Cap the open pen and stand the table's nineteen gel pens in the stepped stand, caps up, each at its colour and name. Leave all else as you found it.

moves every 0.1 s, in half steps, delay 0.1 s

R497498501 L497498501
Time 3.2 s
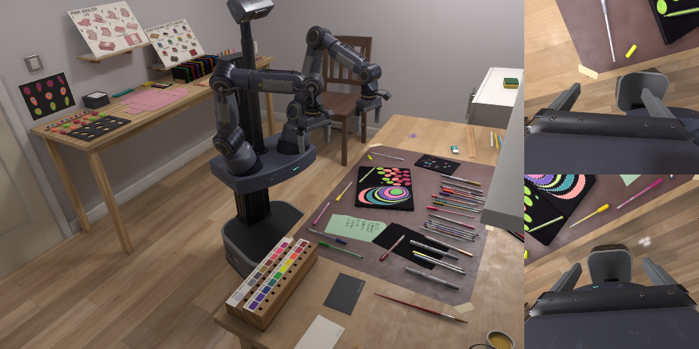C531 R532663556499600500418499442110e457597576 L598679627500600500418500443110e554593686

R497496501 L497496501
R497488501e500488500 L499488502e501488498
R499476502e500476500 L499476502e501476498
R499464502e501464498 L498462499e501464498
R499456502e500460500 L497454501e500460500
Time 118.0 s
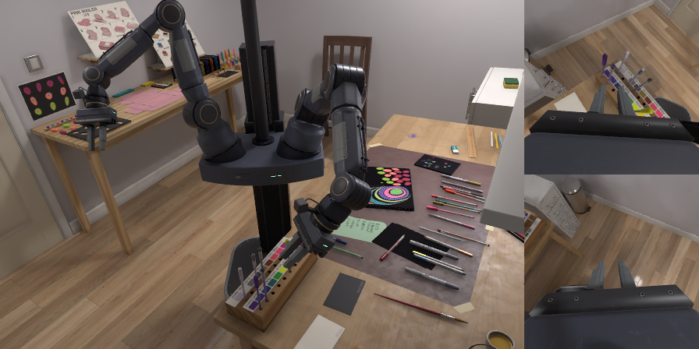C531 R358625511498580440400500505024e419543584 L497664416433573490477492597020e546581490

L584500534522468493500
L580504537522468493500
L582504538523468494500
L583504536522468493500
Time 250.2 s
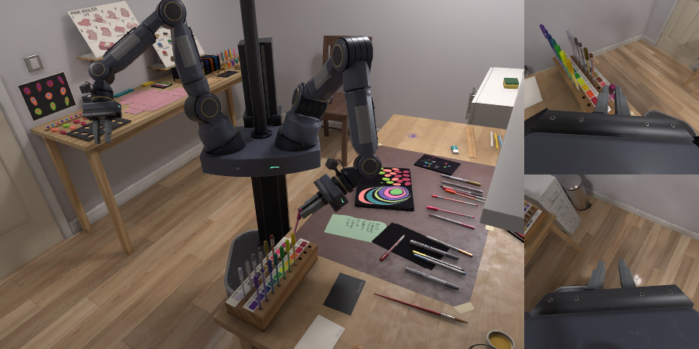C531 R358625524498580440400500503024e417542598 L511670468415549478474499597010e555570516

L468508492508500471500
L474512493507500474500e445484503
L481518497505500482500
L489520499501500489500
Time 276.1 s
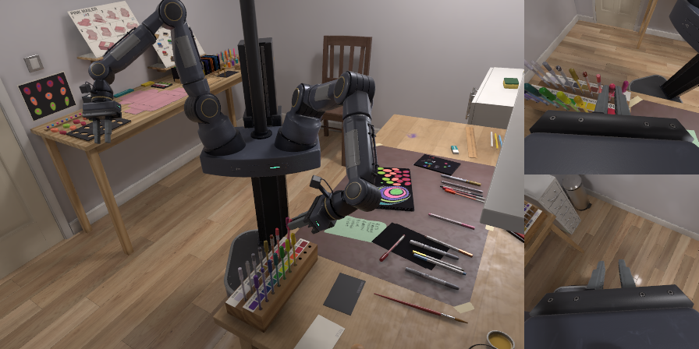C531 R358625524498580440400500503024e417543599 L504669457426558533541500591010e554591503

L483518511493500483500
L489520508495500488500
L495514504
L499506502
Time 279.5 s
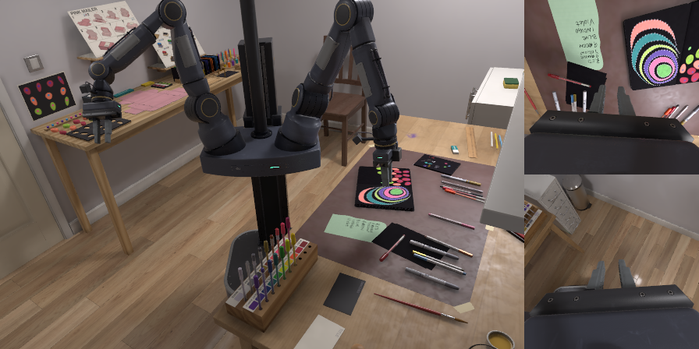C531 R358625524498580440400500503024e417543598 L587676509511599487555505584021e563551551

L596514567485504472500
L591518563484502474500
L592522561484502474500
L592528561484504474500
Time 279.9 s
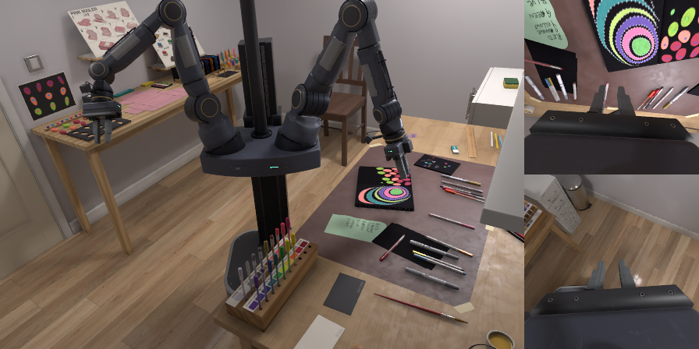C531 R358625524498580440400500503024e417543598 L604679521527594477557504582021e567551554

L590532558484504474500
L588538557484504474500
L589544555484504474500
L583546552486502475500
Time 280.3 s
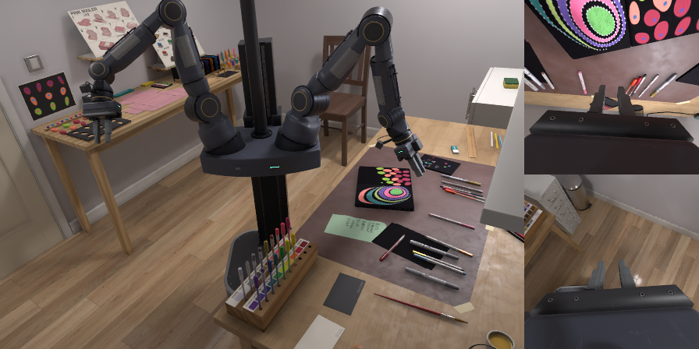C531 R358625524498580440400500503024e417543598 L623686533542584466560502580021e580561549

L575544547485502477500
L559538537488502480500
L544532527493502487500
L528520516497500494500
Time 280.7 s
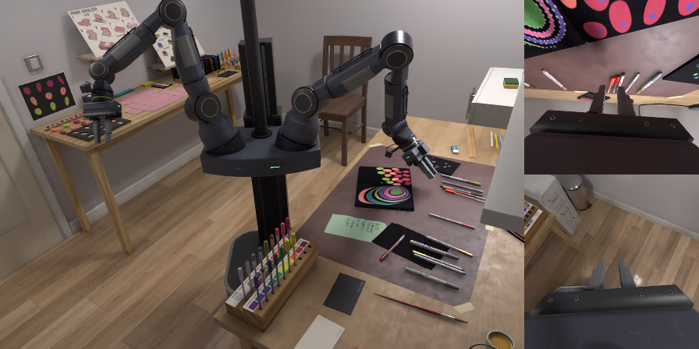C531 R358625524498580440400500503024e417543598 L640696544555572457562500579021e595579545

L512508508
hold
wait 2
L500498500
L503504499500500500495
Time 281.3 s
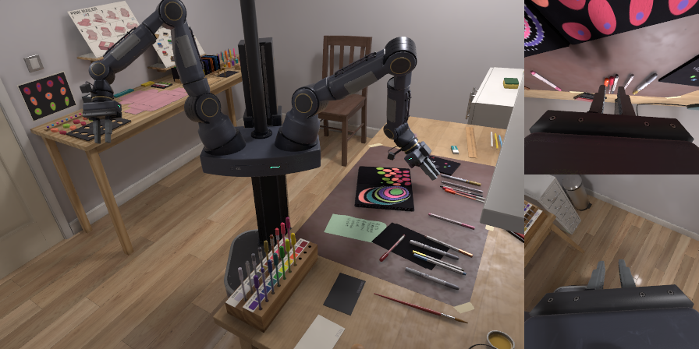C531 R358625524498580440400500503024e417543598 L642698545556571457562500579021e598584545

L507518495
L508528493
L506532492
L504530497
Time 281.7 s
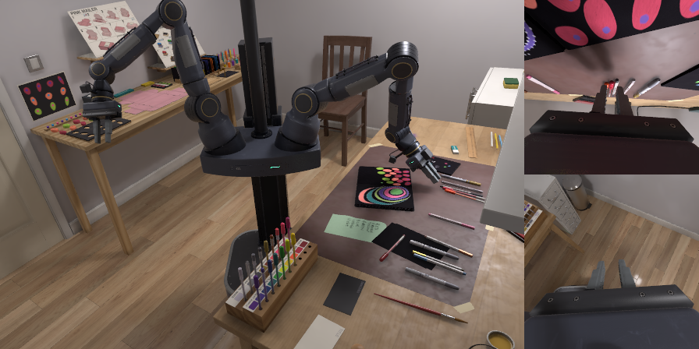C531 R358625524498580440400500503024e417543598 L644702544556571456562500579016e600587543

L500524500
L504516497
L511504492
L516500486
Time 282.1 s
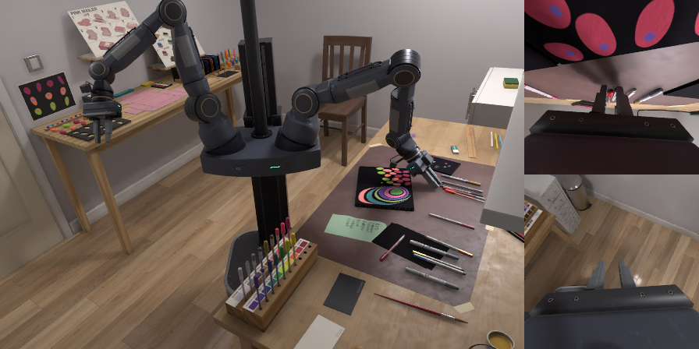C531 R358625524498580440400500503024e417543598 L645707543556571457562500579016e602593542

L520498483
L521500481
L522498484
L518498487
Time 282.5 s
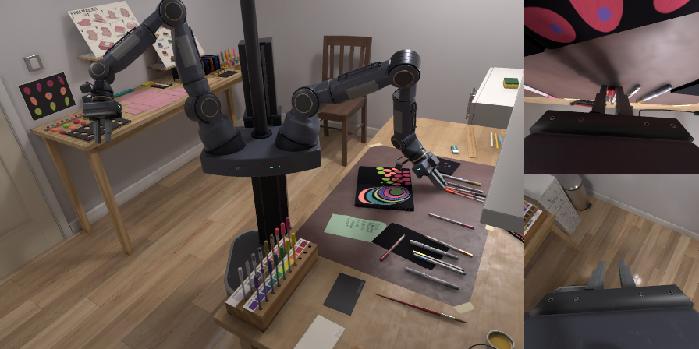C531 R358625524498580440400500503024e417543598 L649707539556571456562500579016e601593541

L514498489
L511500492
L503502499e503502506
L495502504
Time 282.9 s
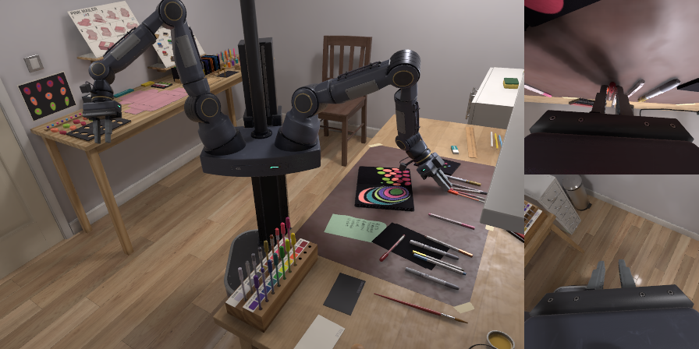C531 R358625524498580440400500503024e417542598 L652707537556571456562500579016e601593540

L495502504
hold
hold
L499498502500500500484
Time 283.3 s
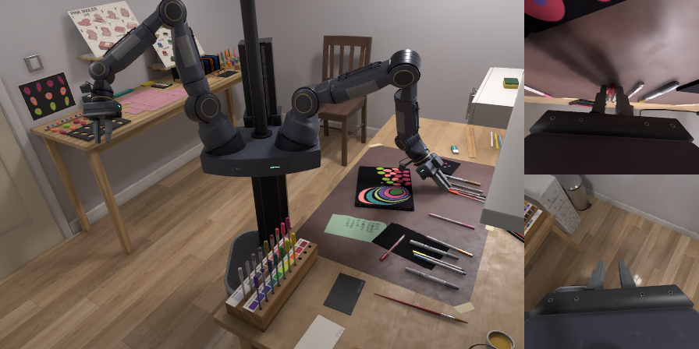C531 R358625524498580440400500503024e417543598 L651707538556571457562500579016e601593541

hold
hold
hold
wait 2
L500494500
